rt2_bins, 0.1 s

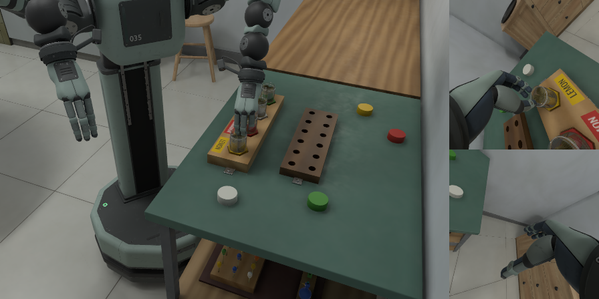R 492 -264 231, 0 0 -100, 100 0 0, 81, tips 13 -10 103, 18 89 104, 3 90 105, -11 90 102. L 494 101 99, 2 4 -100, -77 64 2, 14, tips 13 -25 105, 20 -53 105, 6 -51 106, -9 -35 51. Base. Camera 1187 -352 667, -68 40 -61, 48 87 3

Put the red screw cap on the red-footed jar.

0 128 128 128 128 128 128 0 128 128 128 128 128 128 128 128 128 128 128 128 128 129 132 128 128 128 165 128 130 128 128 125 128 128 125 128 128 128 129 128 128 128
